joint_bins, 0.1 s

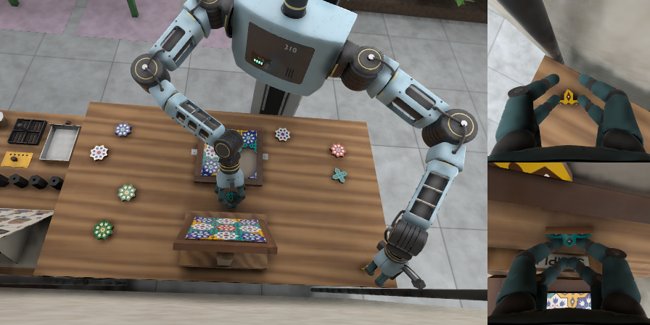R joints 72 19 -94 99 -132 63 144, 488 58 25, 41 29 -87, -57 82 0, 17, tips 19 -15 131, 19 18 131, -19 7 132, -19 -7 132. L joints 76 82 -89 88 -112 66 -25, 486 565 56, 23 30 -93, 79 -61 0, 26, tips 19 21 131, 19 -21 131, -19 -22 131, -19 22 131. Torso joints 679. Base. Camera 733 147 897, -41 -12 -91, -44 89 8

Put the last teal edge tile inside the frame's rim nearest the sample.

128 128 128 128 128 128 128 0 128 131 127 128 123 126 128 123 126 128 133 126 128 128 128 128 128 128 128 60 128 128 128 128 128 128 128 128 128 128 128 128 128 128 128 128
